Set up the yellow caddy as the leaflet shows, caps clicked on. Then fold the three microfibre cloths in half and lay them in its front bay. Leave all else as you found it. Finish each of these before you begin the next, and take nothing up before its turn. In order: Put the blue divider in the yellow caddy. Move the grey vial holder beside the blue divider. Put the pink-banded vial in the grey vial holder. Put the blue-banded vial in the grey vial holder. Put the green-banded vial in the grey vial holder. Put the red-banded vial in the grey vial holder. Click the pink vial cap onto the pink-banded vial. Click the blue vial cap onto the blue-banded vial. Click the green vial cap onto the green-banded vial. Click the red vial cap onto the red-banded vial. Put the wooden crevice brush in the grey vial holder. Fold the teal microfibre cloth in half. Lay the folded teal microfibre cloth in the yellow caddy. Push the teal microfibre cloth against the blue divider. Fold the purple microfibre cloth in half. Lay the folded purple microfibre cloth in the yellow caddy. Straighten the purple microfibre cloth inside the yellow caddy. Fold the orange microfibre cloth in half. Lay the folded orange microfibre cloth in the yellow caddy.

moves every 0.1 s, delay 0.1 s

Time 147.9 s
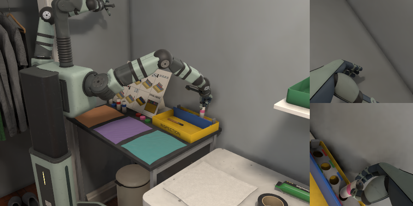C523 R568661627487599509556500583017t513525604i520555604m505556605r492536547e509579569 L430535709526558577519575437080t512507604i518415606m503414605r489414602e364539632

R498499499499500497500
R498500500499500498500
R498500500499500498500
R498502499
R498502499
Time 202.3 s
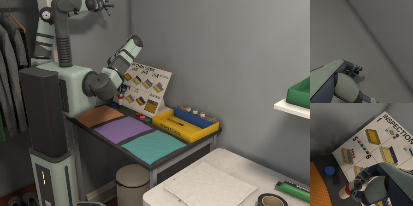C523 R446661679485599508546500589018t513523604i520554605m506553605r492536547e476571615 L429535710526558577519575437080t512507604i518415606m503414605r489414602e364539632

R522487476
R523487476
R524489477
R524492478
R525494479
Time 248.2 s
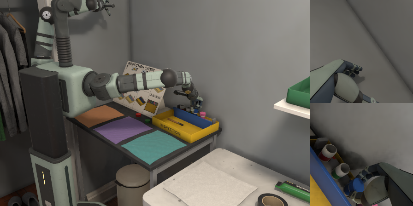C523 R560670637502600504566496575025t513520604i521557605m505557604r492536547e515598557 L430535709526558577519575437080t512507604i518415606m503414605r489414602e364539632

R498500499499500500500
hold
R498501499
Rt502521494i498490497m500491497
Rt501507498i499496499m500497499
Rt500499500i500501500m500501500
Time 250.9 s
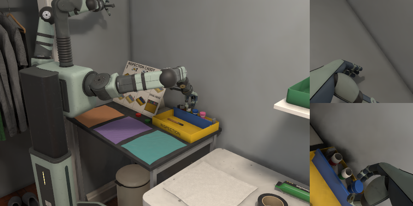C523 R550662634502600503565497576039t512513604i520565605m505565605r492534555e514596550 L430535709526558577519575437080t512507604i518415606m503414605r489414602e363538632

R462497499499497499500i500501500
R461496499499497499500t500499500i500501500m500501500
R462496499499497499500e500500500
R462497500499497499500i500501500m500501500
R462499500499497499500
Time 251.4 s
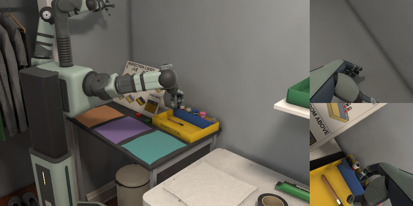C523 R529660634504600501560497580042t512512604i520567605m505567605r492534555e513595547 L430535709526558577519575437080t512507604i518415606m503414605r489414602e364539632

R462501501
R462505503500499500500
R463508504
R464509505
R464509505
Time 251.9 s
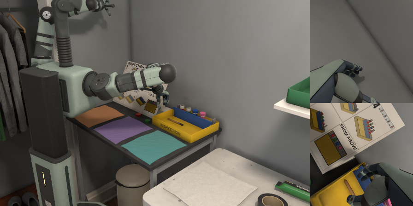C523 R509662634505600501558497581043t512511604i520567605m505567605r492534555e513591555 L430535709526558577519575437080t512507604i518415606m503414605r489414602e364539632

R463510505
R465511504
R472516503
R480522502e497509531
R489526501
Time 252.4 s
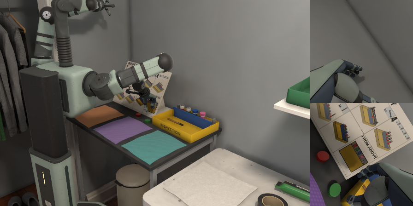C523 R491669637505600500558497581043t512511604i520567605m505567605r492534555e510585576 L430535709526558577519575437080t512507604i518415606m503414605r489414602e364539632

R496526500
R498520499
R498514498
R498507499
hold
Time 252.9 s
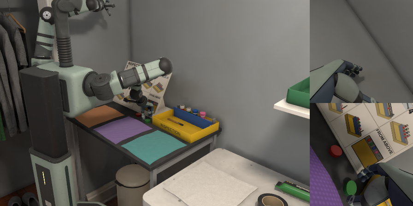C523 R489682637504600500558497581043t512511604i520567605m505567605r492534555e511592583 L430535709526558577519575437080t512507604i518415606m503414605r489414602e364539632

R499499500
hold
hold
R499500500
R499501500501499499500
R500503500
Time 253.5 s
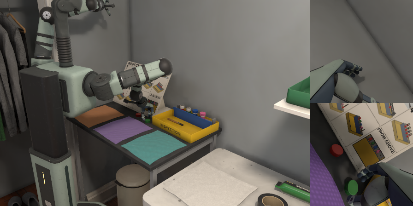C523 R489683637505600500558497581043t512511604i520567605m505567605r492534555e511593583 L430535709526558577519575437080t512507604i518415606m503414605r489414602e364539632

R500504500
R500505501
R500506501
R500506500
R499505499t500501500
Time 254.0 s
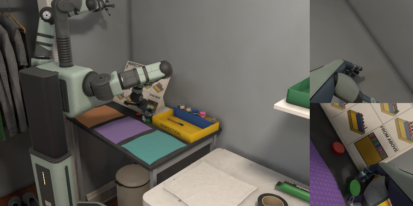C523 R490686638505600501558496582043t512511604i520567605m505567605r492534555e511595583 L430535709526558577519575437080t512507604i518415606m503414605r489414602e364539632

R498503499i500499500
R498502500
hold
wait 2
Rt500503500i500497500m500497500
Rt500505500i500495500m500496500
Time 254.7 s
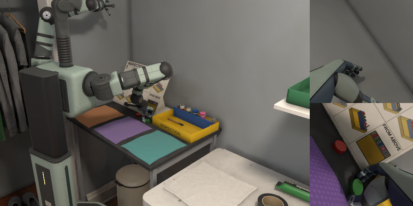C523 R489687638505600501557496582042t512512604i520566605m505567605r492534555e512597583 L430535709526558577519575437080t512507604i518415606m503414605r489414602e364539632

Rm500496500
Rt500504500i500497500m500496500
Rt500504500m500498500
Rt500499500m500500501
Rt500502500i500499500m500499500
Rt501509498i499495499m500495499r500500499
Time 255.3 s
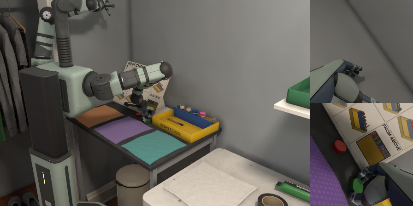C523 R489687638505600501557496582031t512518604i520561605m505562605r492534555e512597583 L430535709526558577519575437080t512507604i518415606m503414605r489414602e364539632

Rt501516497i499492499m500492498r500500497
hold
Rt501516496i499491498m500493498
Rt501517495m500492497r500500498
Rt502518495i499488497m500490497r500500498
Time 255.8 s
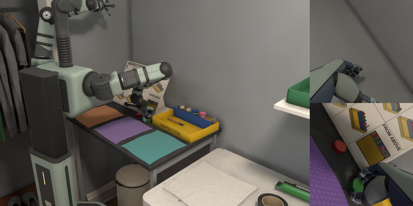C523 R489687638505600501557496582027t513520604i520560605m505560605r492534553e512597583 L430535709526558577519575437080t512507604i518415606m503414605r489414602e364539632

Rr500500498
Rr500500498
hold
Rt501519495i498490498r500501498
hold
hold
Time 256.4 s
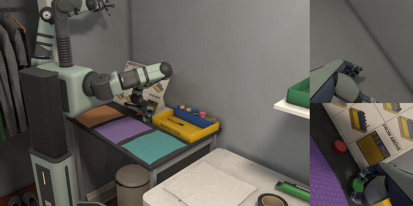C523 R489687638505600501557496582026t513520604i520559605m505559605r492534549e512597583 L430535709526558577519575437080t512507604i518415606m503414605r489414602e364539632

Rm500492497r500501499
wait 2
R499494499
R498488499
R498481499
R498475499
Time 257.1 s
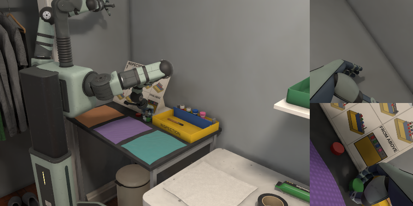C523 R489684637505600501557496582026t513520604i520559605m505559605r492536548e511595583 L430535709526558577519575437080t512507604i518415606m503414605r489414602e364539632

R499470499e498483491
R502468499
R510472498
R519478498
R526483497
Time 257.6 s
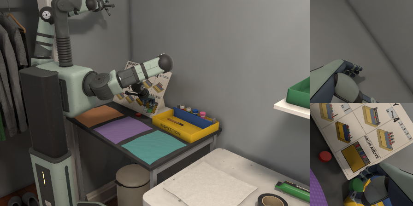C523 R492669637505600501557496582026t513520604i520559605m505559605r492536548e511586575 L429535709526558577519575437080t512507604i518415606m503414605r489414602e364538632

R530485497
R531486497
R530487497
R530489499500501500500
R531491502
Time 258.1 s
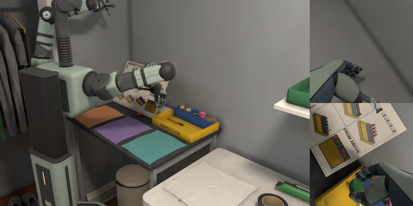C523 R510661636505600501557496582026t513520604i520559605m505559605r492536548e513590557 L430535709526558577519575437080t512507604i518415606m503414605r489414602e364538632

R532494505500502500500
R532497507500503500500
R532499508500504499500
R532500508500504499500
R532499509500503500500e502504511
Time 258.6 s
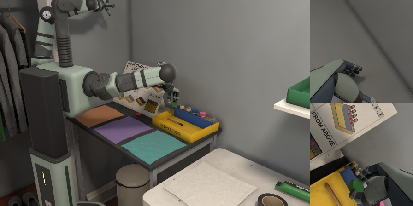C523 R528659639505600501561496579026t513520604i520559605m505559605r492536548e513591554 L430535709526558577519575437080t512507604i518415606m503414605r489414602e364539632

R532499509500503500500
R532501508500503499500
R531502508500503499500
R525505508
R519508507
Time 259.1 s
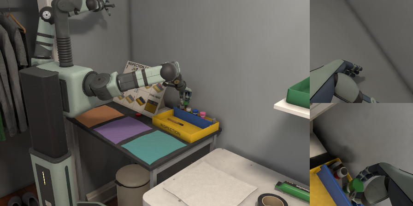C523 R546660644505600500566497575026t513520604i520559605m505559605r492536548e514592560 L430535709526558577519575437080t512507604i518415606m503414605r489414602e364539632

R512510504
R505509501
hold
hold
hold
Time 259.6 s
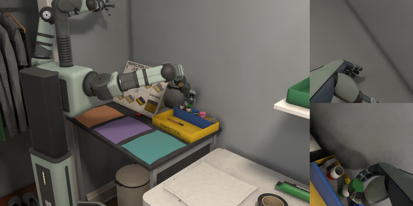C523 R551665646505600500566496575026t513520604i520559605m505559605r492536548e514594564 L430535709526558577519575437080t512507604i518415606m503414605r489414602e364539632

R498500500501500500500t501525491i499486496m500489497r500501499
R498500499501500501500t501526490m500488496
R499500499t502527490i498485496
R499500499501500501500
R498501499
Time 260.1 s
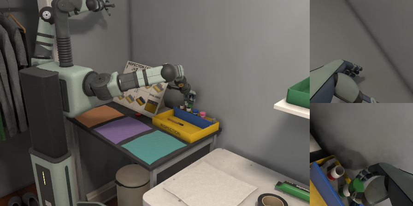C523 R551665646504600501566496575025t511521604i520559605m505559605r492537547e514594564 L430535709526558577519575437080t512507604i518415606m503414605r489414602e364539632

R498500498501500501500
R498500498
R498500499501500501500
R499501499
R499501499501500501500
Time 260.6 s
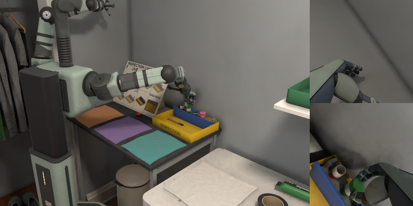C523 R551666646502600503566496575025t511521604i520559605m505559605r492537547e514595563 L430535709526558577519575437080t512507604i518415606m503414605r489414602e364539632

hold
R498500499501500501500
R498500499t504526490
R498501499
R499501499
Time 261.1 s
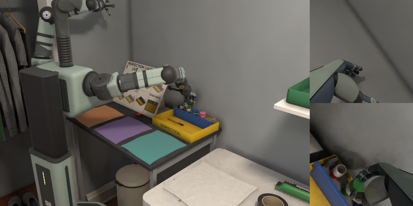C523 R551667645501600504566496575025t512521604i520559605m505559605r492537547e515596562 L430535709526558577519575437080t512507604i518415606m503414605r489414602e364539632

R499501499
R498501500
R498501500
R498501500
R499501499
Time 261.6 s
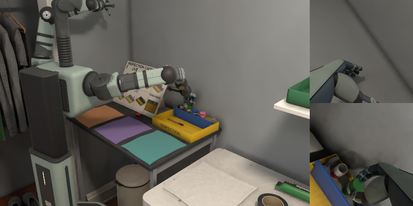C523 R551668645501600504566496575025t512521604i520559605m505559605r492537547e515596562 L430535709526558577519575437080t512507604i518415606m503414605r489414602e364539632

R499501499
R499501500
R498501500
R498501500
R498501499
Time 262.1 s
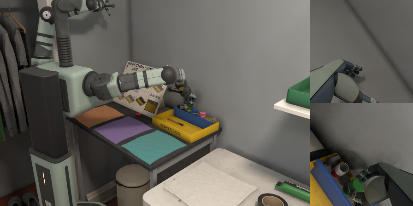C523 R550669645501600504566496575025t512521604i520559605m505559605r492537547e515596562 L430535709526558577519575437080t512507604i518415606m503414605r489414602e364539632

R499501499
R499502499
R499503500
hold
R498504499t504525491i498484495
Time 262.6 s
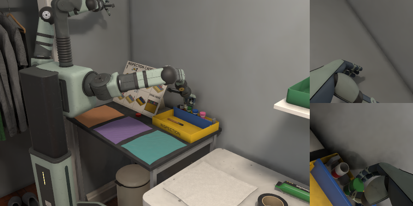C523 R551670646501600505566496575025t512521604i520559605m505559605r492537547e515597562 L430534709526558577519575437080t512507604i518415606m503414605r489414602e364539632

R498505499
R499506498
R499506498
R499507498
R498508499
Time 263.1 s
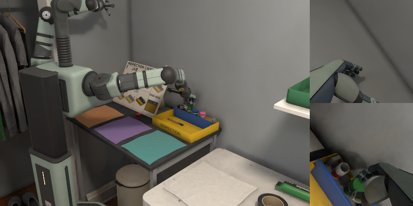C523 R550670646501600505566495575025t513521604i520559605m505559605r492537547e515597563 L429534709526558577519575437080t512507604i518415606m503414605r489414602e364539632

R498508499
R499508498
R499509498
hold
R499509497
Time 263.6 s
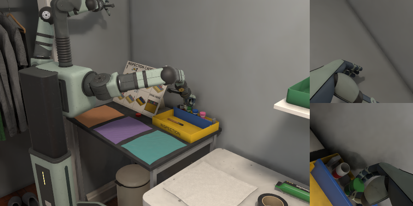C523 R550670646501600505566495575025t513520604i520558605m505558604r492537547e515597563 L429534709526558577519575437080t512507604i518415606m503414605r489414602e364539632

hold
hold
hold
R498504498
R497500499
R497500500
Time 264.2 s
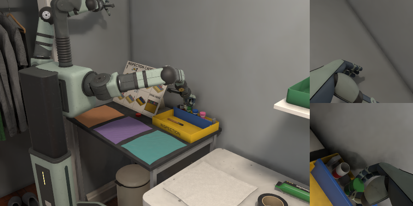C523 R550670646501600505566496575025t513520604i520558605m505558604r492537547e515597563 L430535709526558577519575437080t512507604i518415606m503414605r489414602e364539632

hold
R498500499
hold
Rt502521494i498489497m500492498
Rt500507498i499496499m500497499
Rt500499500i500501500m500501500
